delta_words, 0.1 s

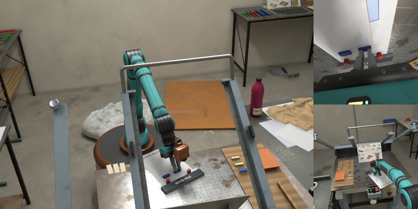R 36 1067 1253, 22 91 -36, 85 0 52, 12. Base. Camera 1090, -3 49 87, 100 6 0

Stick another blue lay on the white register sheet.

R right 1 up 16 away 1
